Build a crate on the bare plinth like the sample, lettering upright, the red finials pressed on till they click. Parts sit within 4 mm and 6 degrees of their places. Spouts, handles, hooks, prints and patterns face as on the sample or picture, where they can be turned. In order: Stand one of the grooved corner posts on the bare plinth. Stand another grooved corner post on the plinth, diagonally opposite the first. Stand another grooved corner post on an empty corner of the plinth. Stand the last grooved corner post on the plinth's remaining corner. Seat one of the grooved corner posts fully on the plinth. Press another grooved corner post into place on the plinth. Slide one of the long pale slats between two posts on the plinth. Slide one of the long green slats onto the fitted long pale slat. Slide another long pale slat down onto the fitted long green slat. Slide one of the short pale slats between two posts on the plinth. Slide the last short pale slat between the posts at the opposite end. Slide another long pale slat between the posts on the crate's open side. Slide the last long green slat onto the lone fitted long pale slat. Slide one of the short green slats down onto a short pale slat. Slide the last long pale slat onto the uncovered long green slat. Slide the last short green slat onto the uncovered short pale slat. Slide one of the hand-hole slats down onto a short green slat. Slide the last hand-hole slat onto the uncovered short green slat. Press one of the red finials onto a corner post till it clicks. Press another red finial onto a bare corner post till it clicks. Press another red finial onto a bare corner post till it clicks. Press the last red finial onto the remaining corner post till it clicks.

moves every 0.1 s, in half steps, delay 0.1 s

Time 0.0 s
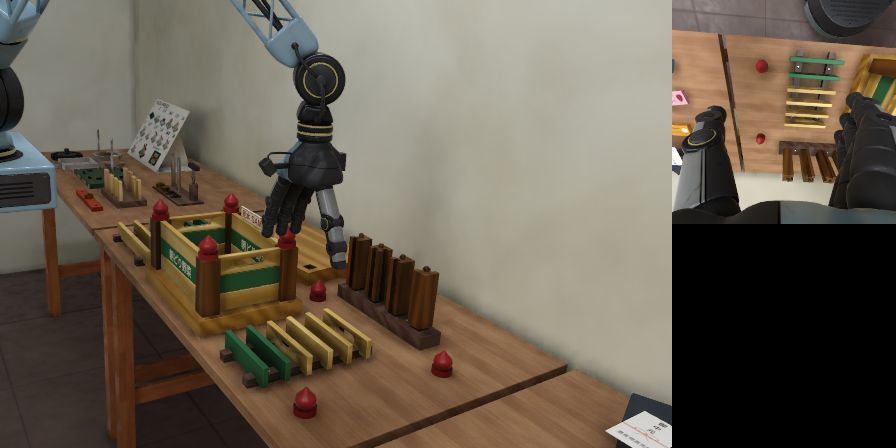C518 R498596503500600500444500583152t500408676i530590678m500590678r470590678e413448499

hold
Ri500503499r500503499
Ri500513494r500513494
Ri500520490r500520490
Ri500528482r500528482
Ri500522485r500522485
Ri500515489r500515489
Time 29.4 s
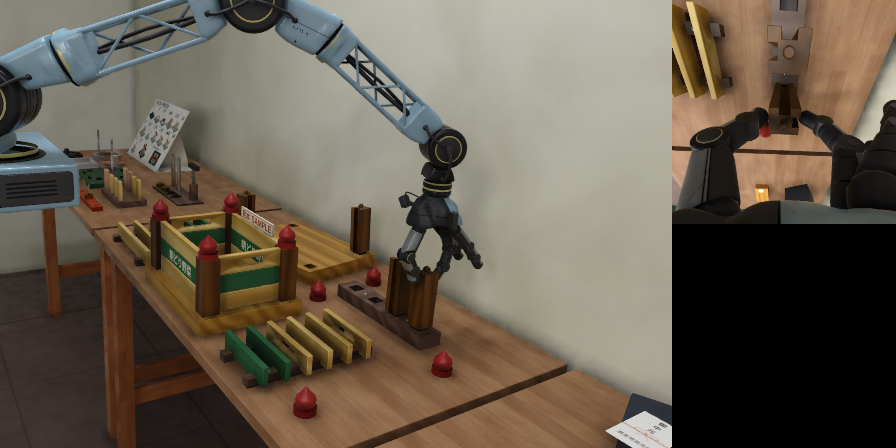C518 R563628557500600499584500555038t500468676i530625657m500529678r470625657e465497546

Rt500515495i500495505m500476491r500493506
Rt500524491i500493506m500464484r500493506
Rt500524491i500492506r500492506
Rt500524491i500492506m500466484r500492506
Ri500492506r500492506
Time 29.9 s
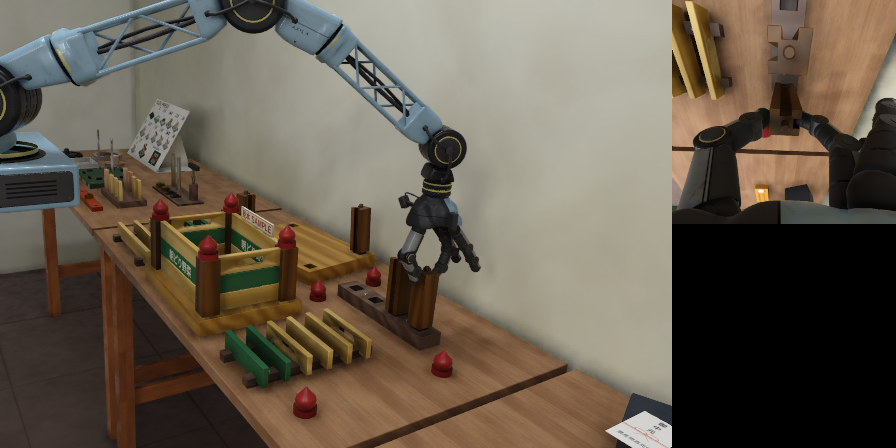C518 R563628557500600499584500555028t500472675i530618663m500523677r470618663e465497546

Ri500492505m500468486r500492505
Ri500492505r500492505
R500496500i500492505r500492505
R500486500i500492505r500492505
R500470500i500492505r500492505
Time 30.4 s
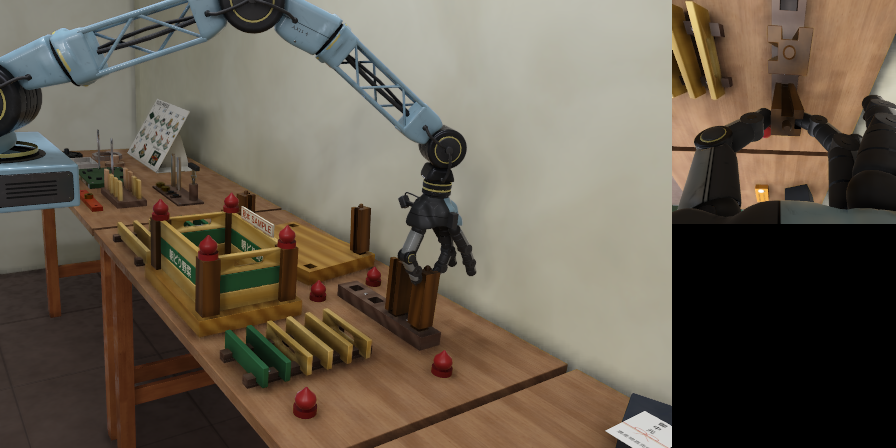C518 R563628557500600499584500555025t500473674i530605671m500522676r470605671e465497546

R500442500
R499416501
R496396504
R493386507m500468485r500500499
R488384514500498500500
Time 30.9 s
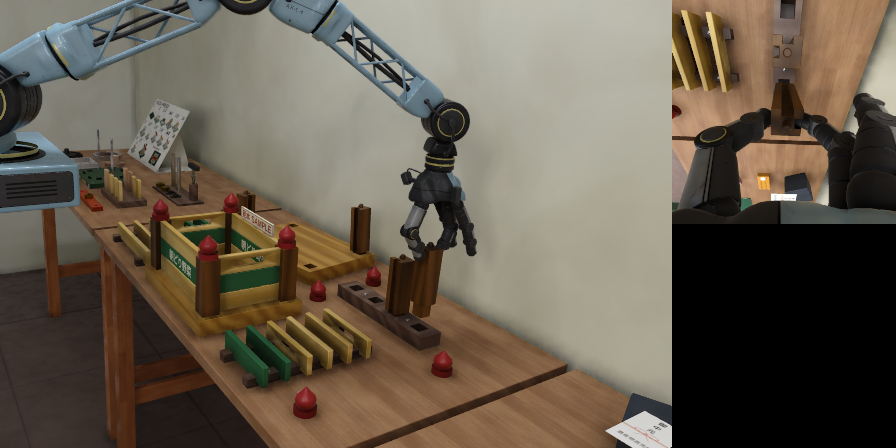C518 R562612557501600499584500555025t500473674i530598675m500522676r470598676e461488546

R482388522500496500500
R471396537499494501500i500500499r500497501
R461406549
R447426564500496503500
R437448573501496501500i500497501
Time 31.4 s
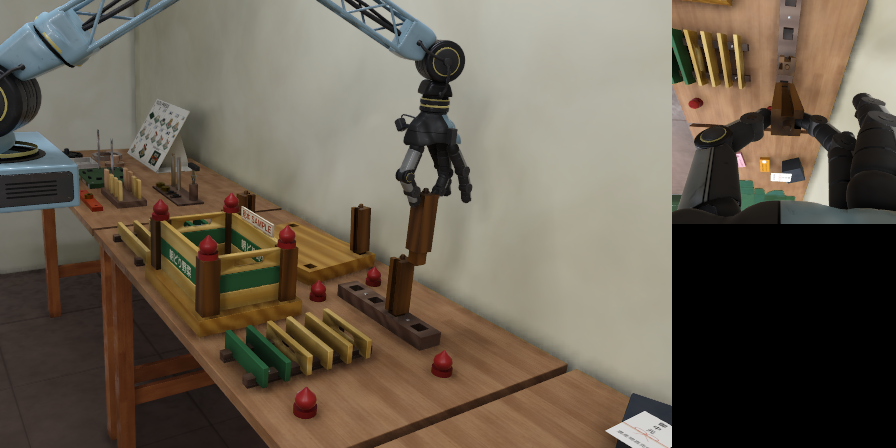C518 R556585564501600499582500557025t500473674i530598675m500522676r470596676e450472548

R429478583501496501500
R426500585500496500500
R425520587499496501500
R428530584499496501500
R429540583501494501500
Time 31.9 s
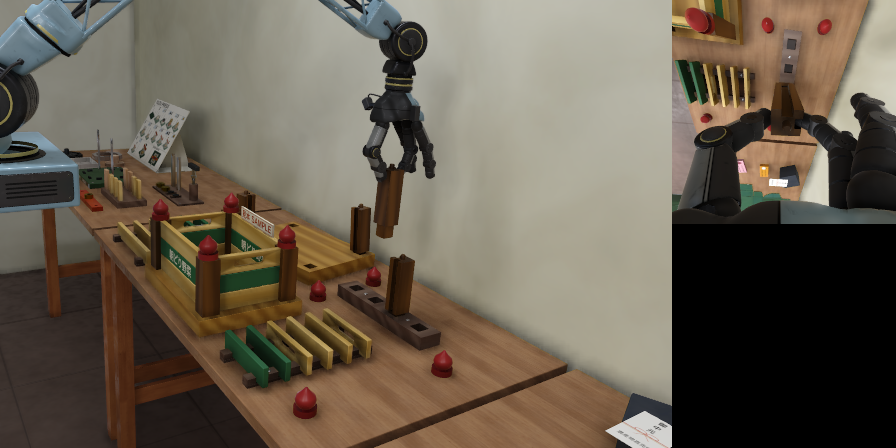C518 R539580585501600499580500560025t500473674i530595676m500522676r470595676e438461557

R432546580
R431548578500496500500
R432548580500496500500
R432550580500496500500
R432552577500496500500
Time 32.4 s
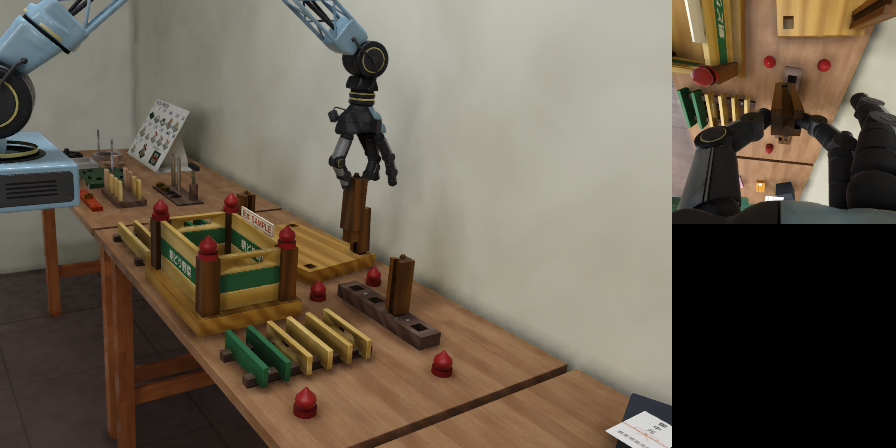C518 R521592606501600499577500563025t500473674i530595676m500522676r470595676e433459567

R434554576500494500500
R434554576
R437556573501496501500
R443556565
R461554543
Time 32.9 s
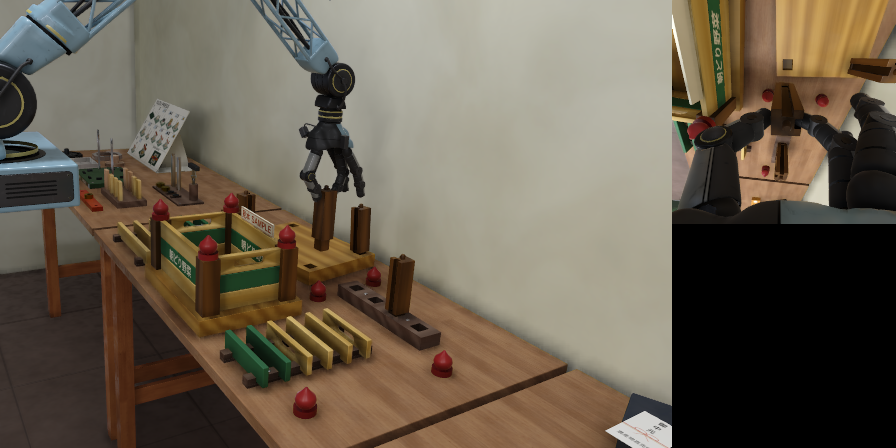C518 R505606626501600499575500566025t500473674i530595676m500522676r470595676e430462579

R479546524
R494534508
R499520501
hold
R500502500
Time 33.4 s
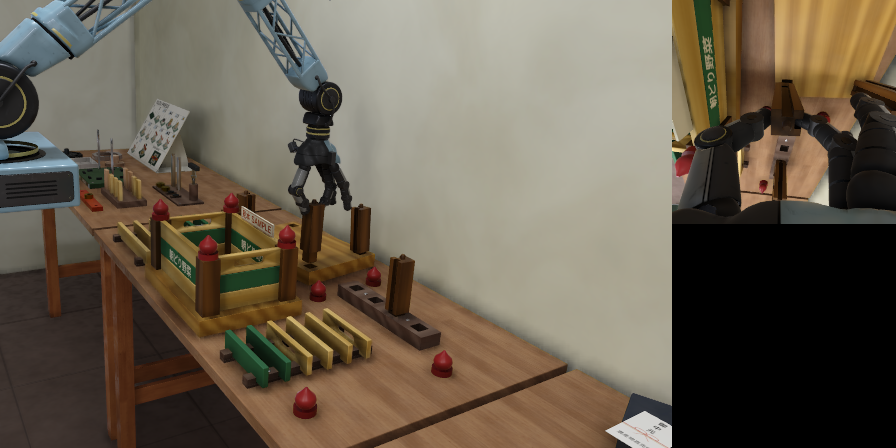C518 R499617632500600500575500567025t500473674i530595676m500522676r470595676e431467585

hold
hold
R500488500500498497500
R500480503500496497500
R500478506502494496500
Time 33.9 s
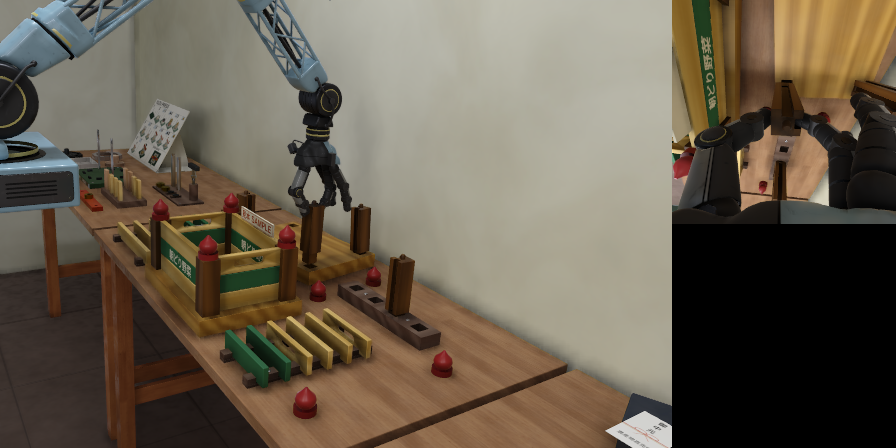C518 R499617632501600500574499567025t500473674i530595676m500522676r470595676e431466585

R500486506501494499500
R501502504501496499500
R500518503
R499524501
R500516500
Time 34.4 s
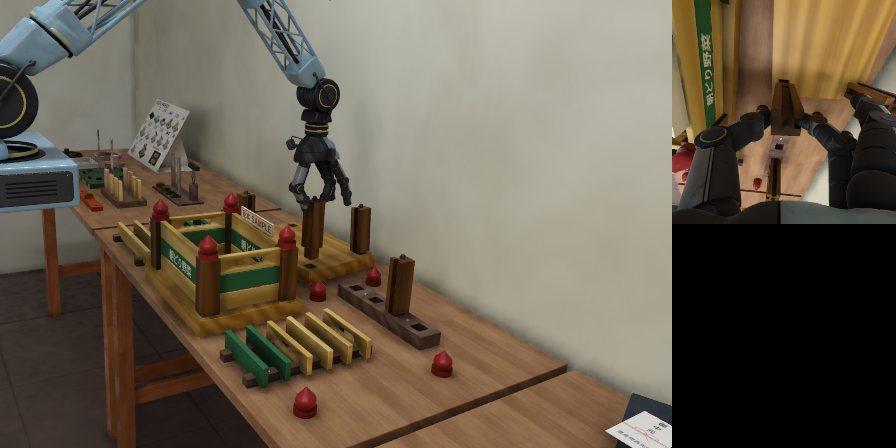C518 R499615633503600501572497570025t500473674i530595676m500522676r470595676e430465584

R501506499
hold
hold
hold
R499506499
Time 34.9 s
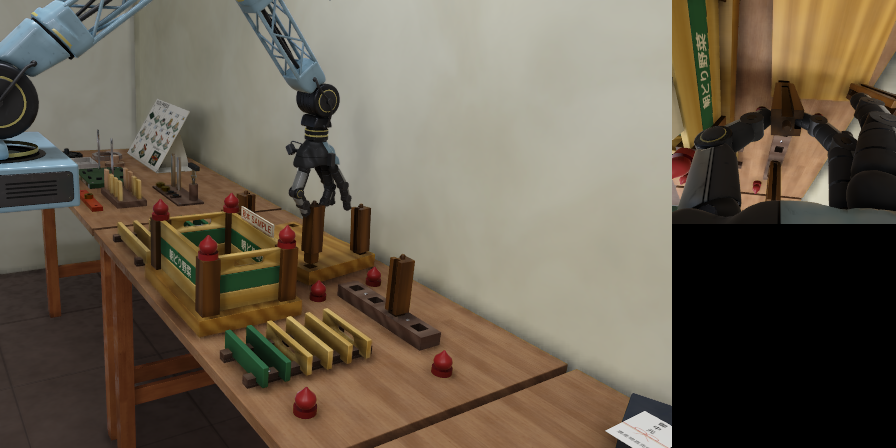C518 R500618633503600501572497570025t500473674i530595676m500522676r470595676e431467585

R499512499
R500522500
R500526500
R500530500
R499532499
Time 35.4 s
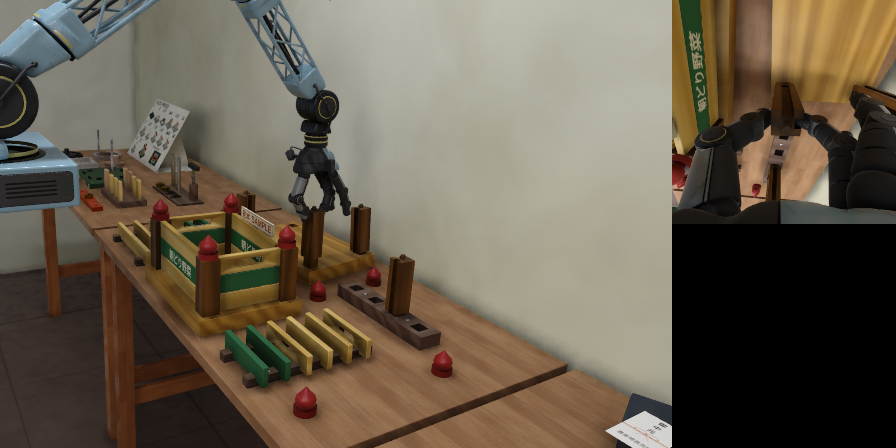C518 R500622633503600501572497570025t500474674i530595676m500522676r470595676e433469586

R497540500
R497544500500500500500
R499546499
R499544499
R497540497
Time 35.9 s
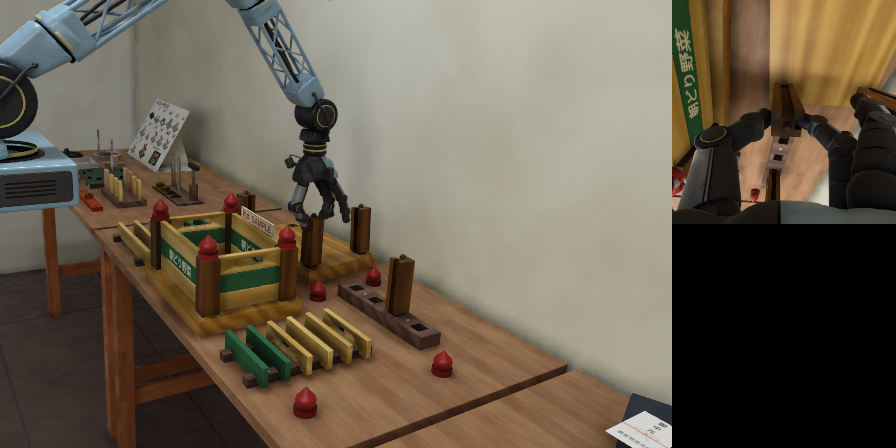C518 R500627634504600502572496570024t500474674i530595676m500521675r470595676e435472587

R497536497
R497528497
hold
hold
R499514499
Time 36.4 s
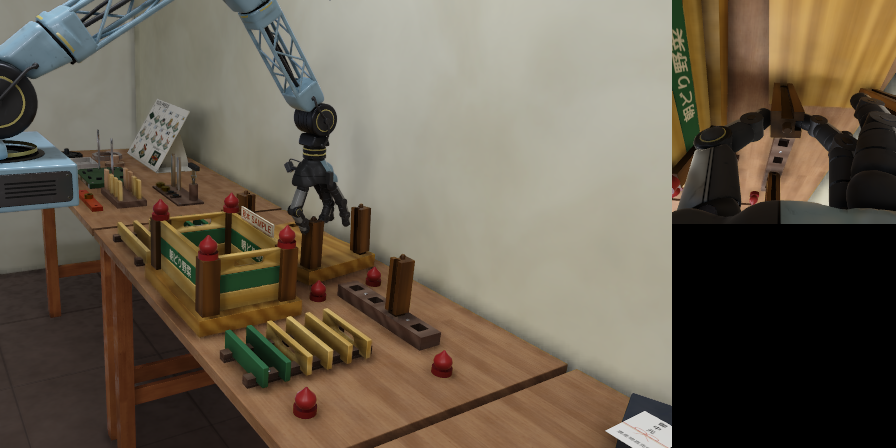C518 R500629634504600502572496570024t500473674i530595676m500520674r470595676e436473588

R497504497t500517495m500477492
R499504499t500506499m500492498
R499504499t500500499m500499500
R499504499t500500499m500500499
Rt500499500m500501500
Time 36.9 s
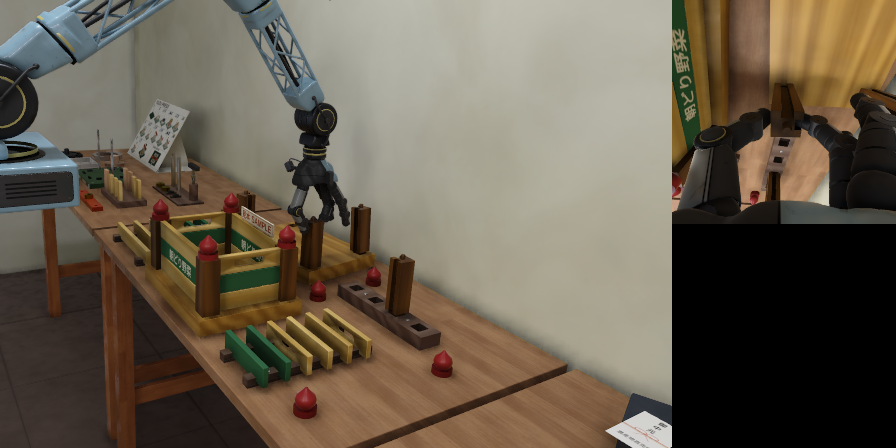C518 R500629633504600502572496570026t500471675i530595676m500521674r470595676e435473588

Rt500499500
Rt500497500m500503501
Rt500492500i500510495m500510502r500510495
Rt500491501i500519489m500516504r500519489
Ri500520488m500519504r500520488
Ri500519487m500519504r500519487
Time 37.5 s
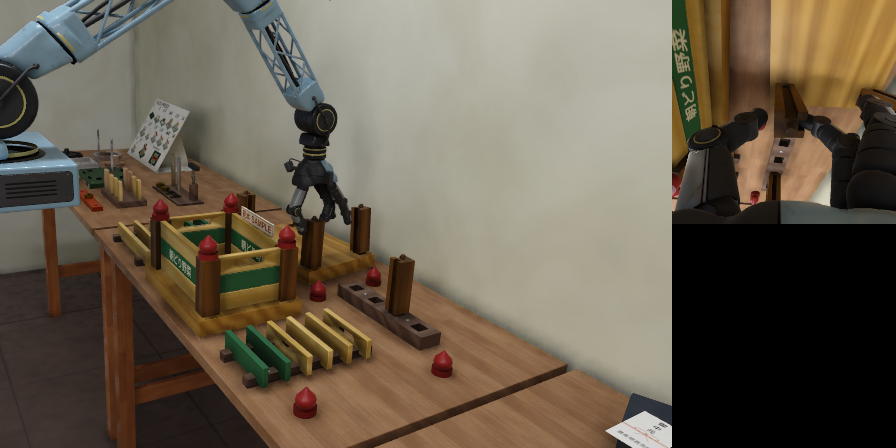C518 R500629633504600501572496570039t500464675i530607670m500527675r470607670e435473588

Ri500513491m500519504
R501502501i500509493m500520504r500509493
R503492503m500520504
R503478503m500521504
R505454503i500501499m500520503
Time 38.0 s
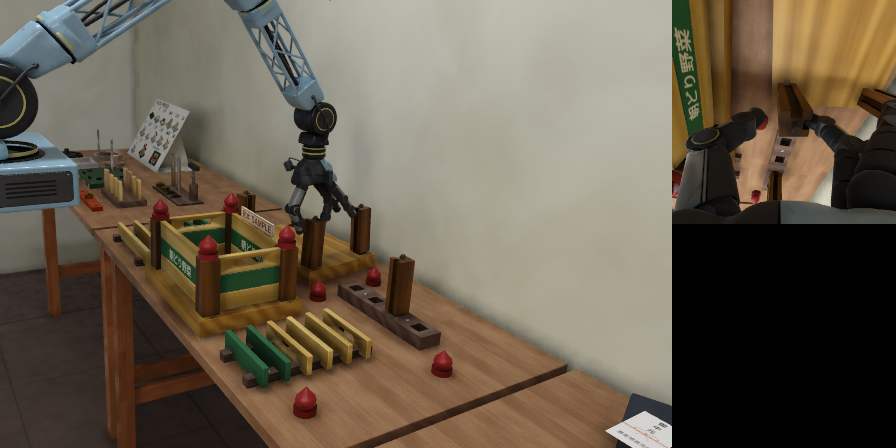C518 R499628633503600501572497570049t500462676i530624658m500535678r470624658e435472587

R510434499
R525434477501502499500
R544458450500504500500m500491498
R563474430499506501500m500486498
R572480419500506503500m500487498
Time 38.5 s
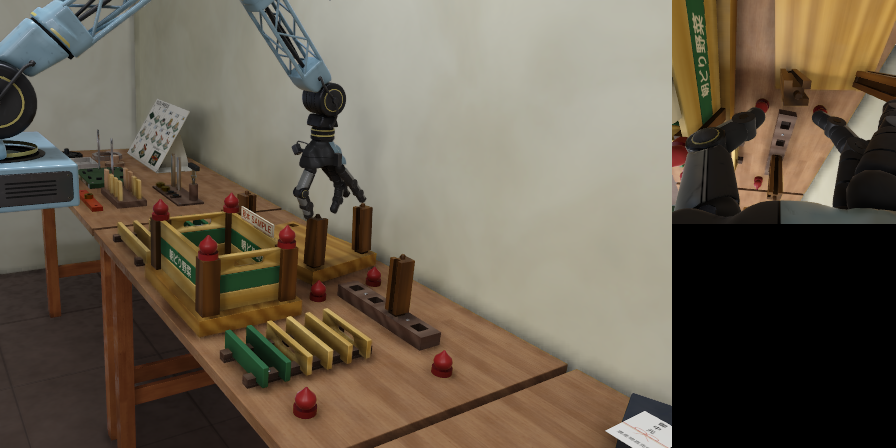C518 R506616627503600501573497568062t500462676i530624657m500547679r470624658e433466582

R575482416501508501500m500493499
R575488416500508500500
R575490416499508501500m500498500
R575490416499510501500
R577490415499510501500
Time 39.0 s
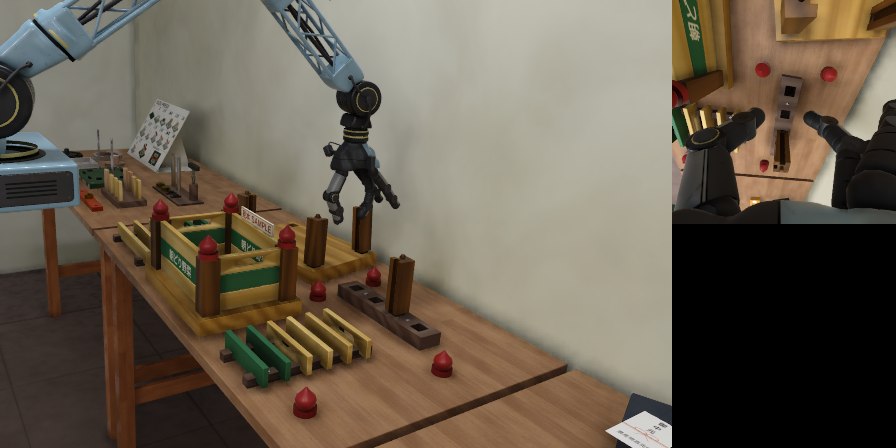C518 R524612605502600500577498563052t500462676i530624657m500537678r470624658e441468570

R575494416499510501500
R574496418500508500500
R574498418500508500500
R572502416500508500500
R566508424
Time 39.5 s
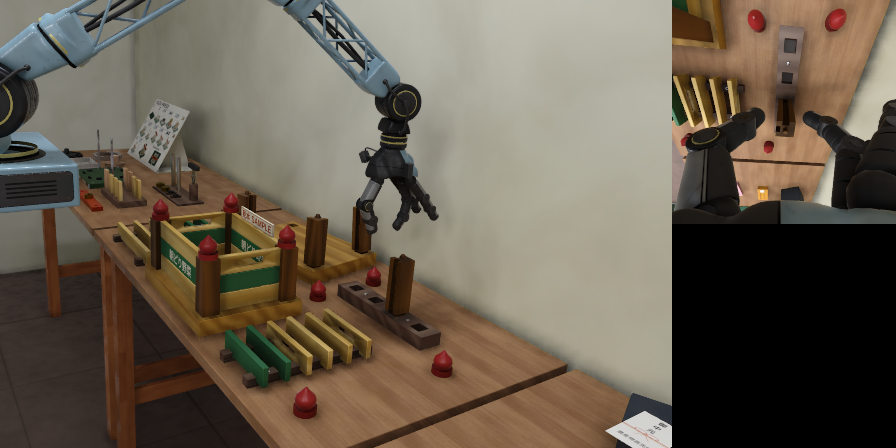C518 R543610583500600500582500557051t500462676i530624657m500537678r470624658e450475559

R547520447499504499500
R527526470
R511526488
R503518497
R500508500
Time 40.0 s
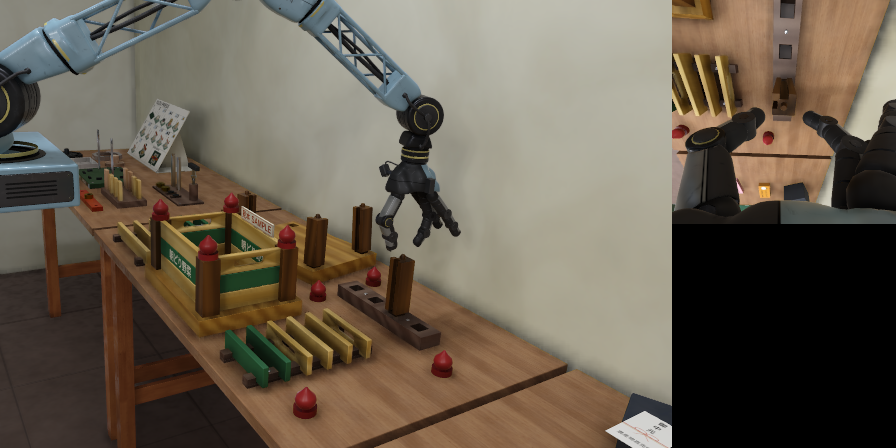C518 R552616573500600499584500555051t500462676i530624657m500537678r470624658e457483554

R499502501500500500500
hold
hold
R500514503
R500530503
R500548503
